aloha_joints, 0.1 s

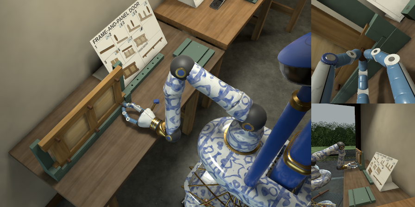R joints -11 58 24 131 18 -105 161, 573 171 65, 100 9 3, 3 0 -100, 7, tips 0 -13 146, 9 5 146, -11 6 146. Torso joints 429. Base. Camera -23 717 1242, 35 -45 -82, -79 -62 0
[-0.194, 1.016, 0.411, 2.281, 0.308, -1.833, 2.811, 0.05, 0.000, -0.013, 0.146, 0.009, 0.005, 0.146, -0.011, 0.006, 0.146, 0.429, 0.000, 0.000, 0.000]

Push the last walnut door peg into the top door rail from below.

[-0.158, 1.025, 0.435, 2.256, 0.277, -1.811, 2.778, 0.08, 0.000, 0.006, 0.134, -0.016, -0.008, 0.128, 0.014, -0.010, 0.126, 0.429, 0.000, 0.000, 0.000]
